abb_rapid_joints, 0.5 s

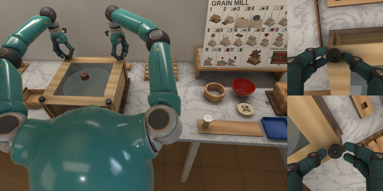R joints 112 31 -85 52 109 -93 80, 573 -50 1068, -1 1 -100, 82 -57 -1, 31, tips 0 -25 145, 12 23 147, -12 23 147. L joints 103 49 -77 50 -82 98 -80, 609 266 1069, 0 0 -100, -23 -97 0, 31, tips 0 24 146, 12 -23 147, -12 -23 147. Torso joints 478. Base. Camera -261 -201 1667, 66 4 -75, -2 -100 -6
T_ROB_R: MoveAbsJ [112.5,30.6,-84.8,52.4,108.5,-92.9,80.0], vmax, fine, tool0;
T_ROB_R: g_MoveTo 30.7;
T_ROB_R: Set_thumb [0.0,-24.6,145.4];
T_ROB_R: Set_index [11.5,23.4,146.7];
T_ROB_R: Set_middle [-11.5,23.1,146.9];
T_ROB_L: MoveAbsJ [103.1,49.1,-76.5,49.6,-81.7,98.2,-80.5], vmax, fine, tool0;
T_ROB_L: g_MoveTo 30.8;
T_ROB_L: Set_thumb [0.0,24.5,145.7];
T_ROB_L: Set_index [11.5,-23.4,146.8];
T_ROB_L: Set_middle [-11.5,-23.4,146.7];
Set_torso [478.0];
Set_base [0.0,0.0,0.0];

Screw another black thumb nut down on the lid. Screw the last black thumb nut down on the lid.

T_ROB_R: MoveAbsJ [110.4,30.1,-80.1,52.1,104.4,-95.4,16.3], vmax, fine, tool0;
T_ROB_R: g_MoveTo 31.1;
T_ROB_R: Set_thumb [0.0,-25.2,145.3];
T_ROB_R: Set_index [11.5,23.9,146.7];
T_ROB_R: Set_middle [-11.5,23.0,146.8];
T_ROB_L: MoveAbsJ [103.7,48.8,-78.2,48.8,-80.4,97.5,-16.9], vmax, fine, tool0;
T_ROB_L: Set_thumb [0.0,24.6,145.6];
T_ROB_L: Set_index [11.5,-23.5,146.8];
T_ROB_L: Set_middle [-11.5,-24.0,146.6];
